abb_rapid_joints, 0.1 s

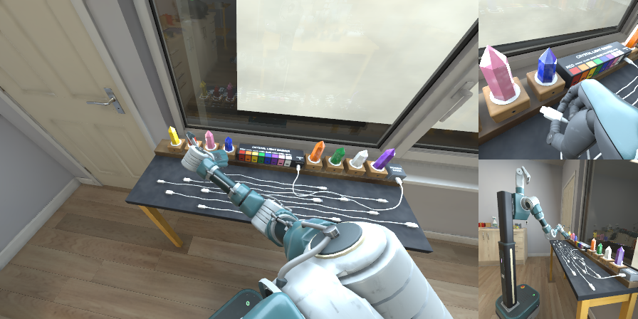R joints 28 15 -21 84 -21 -98 116, 618 -264 84, 44 -4 -90, -12 -99 -1, 5, tips 19 33 107, 18 60 108, 6 45 62, -10 43 56, -22 42 51. Torso joints 775. Base. Head -35 48. Camera 118 -48 694, 55 -38 -75, -57 -82 0
MoveAbsJ [27.7,14.8,-21.3,83.7,-21.0,-97.6,116.5], vmax, fine, tool0;
g_MoveTo 4.7;
Set_thumb [19.2,32.7,106.6];
Set_index [18.0,60.0,108.1];
Set_middle [6.3,44.8,62.3];
Set_ring [-9.9,43.2,55.9];
Set_little [-21.7,41.5,50.8];
Set_torso [774.7];
Set_base [0.0,0.0,0.0];
Set_head [-34.9,48.0];

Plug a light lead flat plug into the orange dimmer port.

MoveAbsJ [24.6,16.0,-17.2,86.8,-23.0,-103.1,120.4], vmax, fine, tool0;
g_MoveTo 0.0;
Set_thumb [21.1,55.7,92.2];
Set_index [23.4,38.2,92.2];
Set_middle [6.3,44.5,63.0];
Set_ring [-10.1,43.5,55.7];
Set_little [-20.9,40.7,51.5];
Set_base [0.1,-0.1,0.0];
